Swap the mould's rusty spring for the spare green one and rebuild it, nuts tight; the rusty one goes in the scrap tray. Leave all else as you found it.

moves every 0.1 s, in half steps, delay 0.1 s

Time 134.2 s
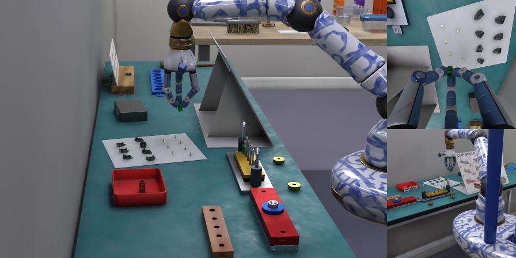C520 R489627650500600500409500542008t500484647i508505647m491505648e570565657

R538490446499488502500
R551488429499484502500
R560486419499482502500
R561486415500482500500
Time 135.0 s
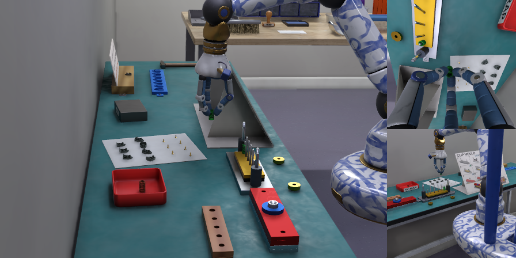C520 R514622615496600500401496516008t500484647i508505647m491505648e589547648

R562496411500482500500e531478471
R562498411500480500500e529480471
R563502414500480500500e524484473
R561512415500482500500
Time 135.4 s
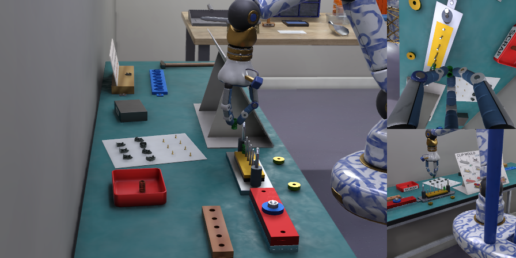C520 R527623596495600501400495502008t500484647i508505647m491505648e595542642

R550534431500488500500
R535554449
R518554472
R507542490
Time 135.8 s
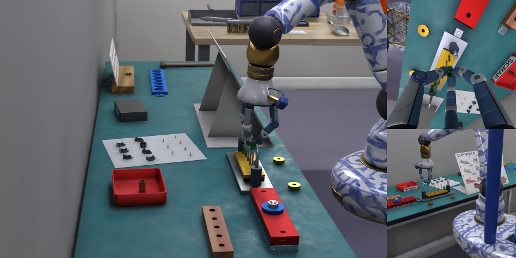C520 R534632586495600501400495498008t500484647i508505647m491505648e594543638

R502522499
hold
hold
hold
hold
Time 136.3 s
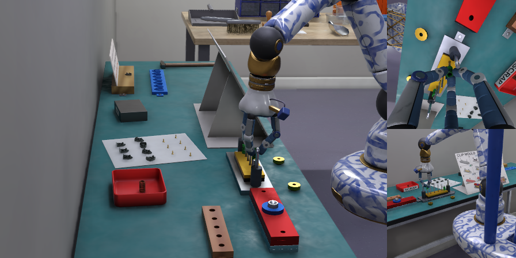C520 R534635586495600500400495498008t500484647i508505647m491505648e593543638

R498504501
R497508503
R499512502
R500512500
R500516500
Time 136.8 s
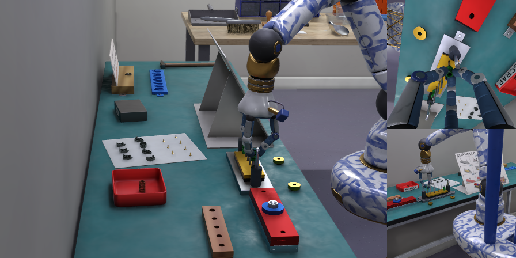C520 R534637586495600500400495498008t500484647i508505647m491505648e592544638

R500522500
R500524500
R500522500
R500520500
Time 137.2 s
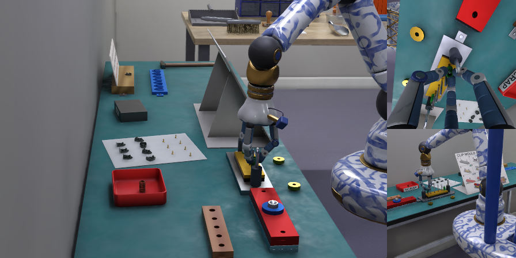C520 R534642586495600500400495498008t500484647i508505647m491505648e590545638

R500516500
R500508500
hold
hold
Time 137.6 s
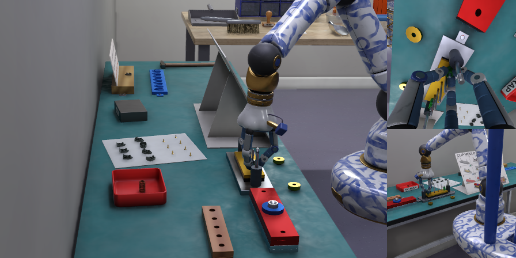C520 R534644586495600500400495498008t500484647i508505647m491505648e589545638

Rt500496499i502501500m498502500
hold
Rt500496499
Rt500496499
Rt500495500
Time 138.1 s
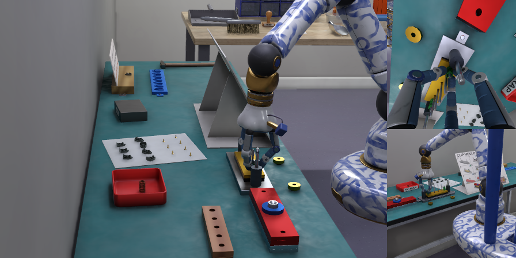C520 R534644586495600500400495498014t500479645i510506647m489507648e589545638

Rt500493501
Rt500492501
Rt500492501
Rt500493501
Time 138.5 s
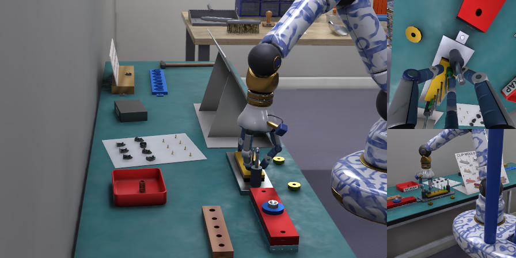C520 R534644586495600500400495498020t500472646i510506647m489507648e589545638

hold
Rt500498500
hold
R500498500
R496488501e500502508
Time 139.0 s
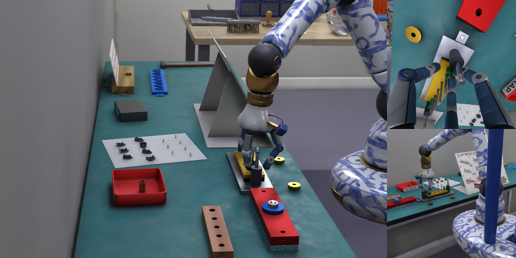C520 R534644586495600500400495498023t500466647i510506647m489507648e589545638

R492474500
R494450500
R499428498
R503424482500498500500
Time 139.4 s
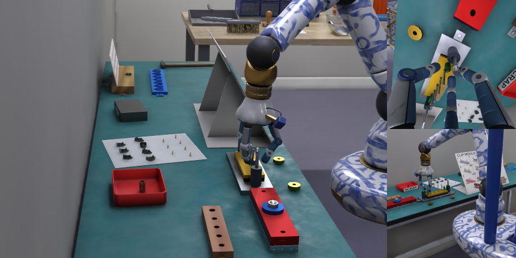C520 R533636586495600500400495498023t500466647i510506647m489507648e592544638

R504436462501496498500
R508462434501496498500
R510486411499496498500
R513500402499496498500e451528459
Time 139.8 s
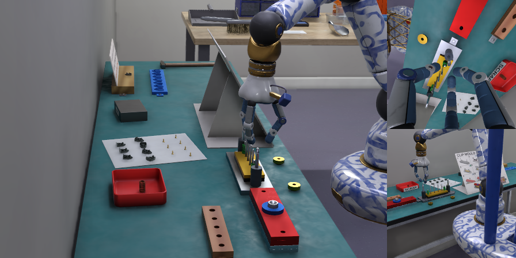C520 R534625576496600500400496496023t500466647i510506647m489507648e590545632

R513502402499496498500
R512500404499496498500
R512500404501496498500
R512506404
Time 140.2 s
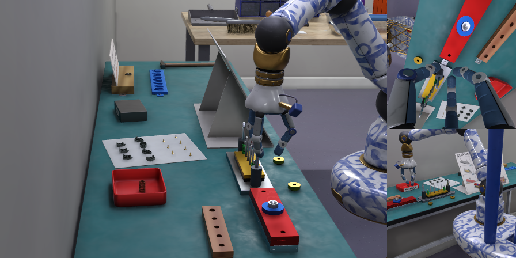C520 R536625554498600500400498493023t500466647i510506647m489507648e580552620

R512516410499498498500
R509538430499496498500
R503558457498496499500e475532470
R501554480
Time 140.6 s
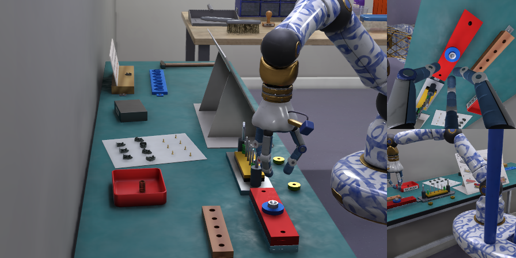C520 R538631537500600501400500490023t500466647i510506647m489507648e575560608

R501536496498498499500
R502516501
hold
R499500502
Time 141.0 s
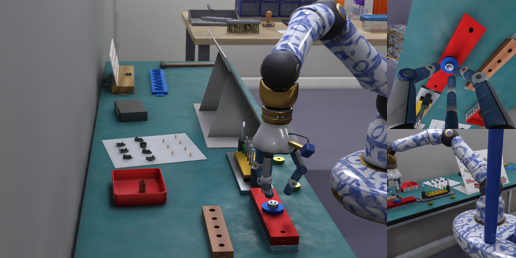C520 R539638536500600500401500489023t500466647i510506647m489507648e574562608

hold
hold
hold
Rt500492501i503501500m497502500
hold
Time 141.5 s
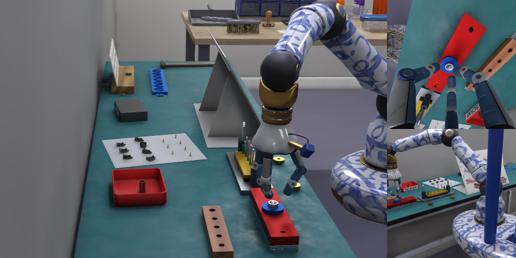C520 R539638536500600500401500489025t500465647i511506647m488507648e574561608

Rt500492500i507504503m493504503
Rt500493500i507504503m493504503
Rt500494499i507504502m493504502
Ri507504502m492504502
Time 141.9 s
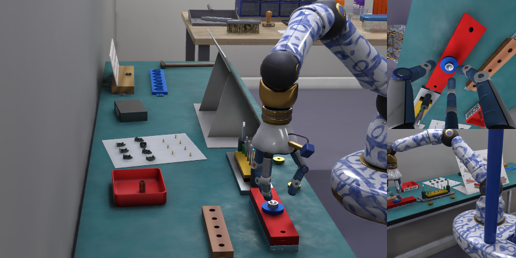C520 R539638536500600500401500489043t500455647i518510650m481511650e574561608

Ri507504502m492504502
Ri507504502m492504502
Ri507504502m493504501
Ri507504501m494504500
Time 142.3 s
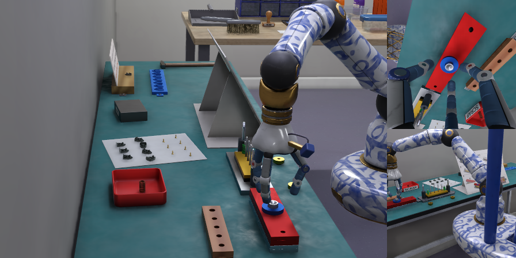C520 R539638536500600500401500489058t500453646i527516652m471517652e574561608

Ri507504501m494503500
Ri506503500m494503500
R500502500i522513498m478513498
R500516500i521512497m478513497
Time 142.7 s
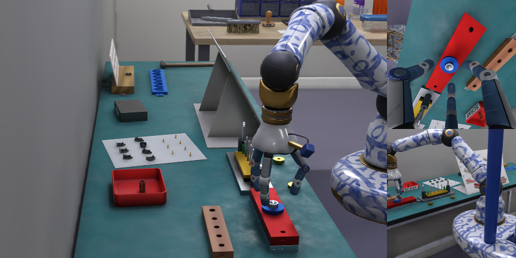C520 R539638536500600500401500489072t500453646i536521653m462522652e574562608

R500536500i521512496m479513496
R500558500i518510495m484509495
R500570500i512507496
R500560500
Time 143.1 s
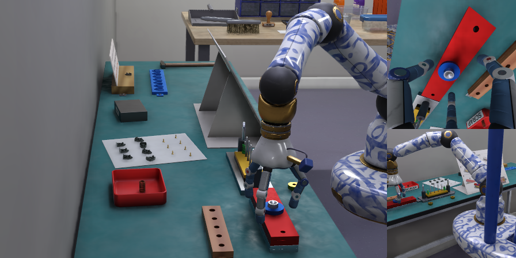C520 R539651536500600500401500489110t500453646i561535647m439535647e571565607

R500540500
R502518501e491510502
R500506500
hold
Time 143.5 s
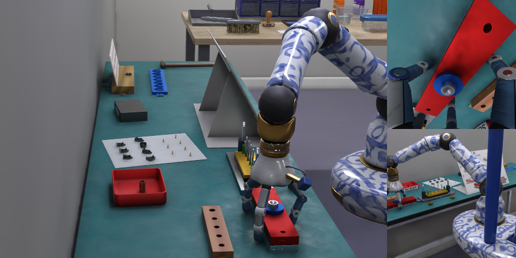C520 R539655536500600500401500489112t500453646i563536647m437536647e569567607

R500498500
hold
hold
R500498500
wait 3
Rt500513500i487493500m513493500
Rt500527501
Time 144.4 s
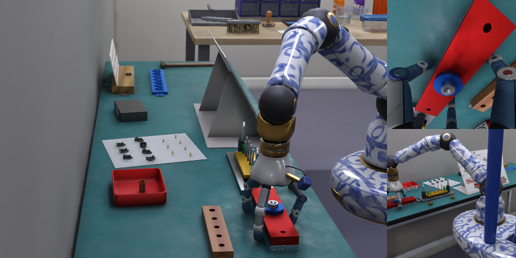C520 R539655536500600500401500489111t500453646i563536647m437536647e570567607

Rt500527500
Rt500529497
R496502501t500535490i495493500m504493500
Rt500540484i494488500m506488500
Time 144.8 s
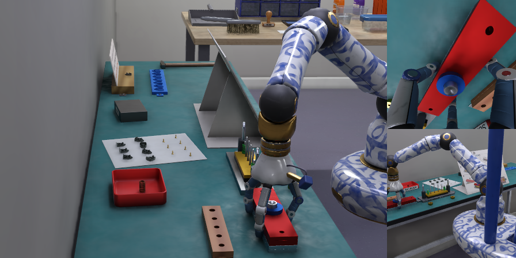C520 R540654536501600500401501489088t500469651i552535646m448535646e569567607

Rt500543477i493480500m507481500
Rt500543476i492471499m509472499
Rt500543475i488467498m511467497
Ri484465497m514466497
hold
